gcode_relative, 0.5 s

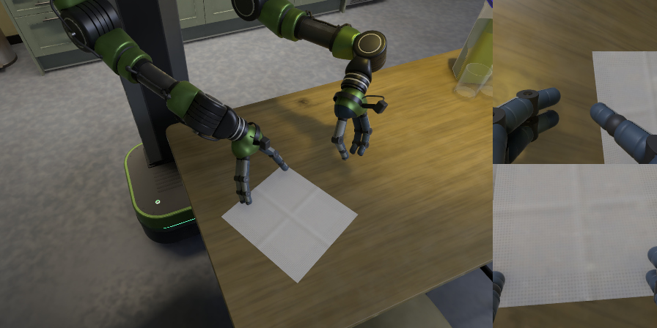R 589 155 789, 54 20 -82, 41 -91 4, 126, tips 0 -75 146, 12 74 147, -12 74 147. L 629 365 855, 49 -9 -86, 23 -95 23, 27, tips 0 23 145, 12 -22 147, -12 -22 147. Camera 1054 -79 1463, -60 24 -76, 37 93 -1

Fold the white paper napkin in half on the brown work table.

T1 G91 G1 X0.2 Y-0.5 Z-3.0
T2 G91 G1 X-0.1 Y-0.6 Z-0.3 A0.0 B0.0 C0.0 S27.6
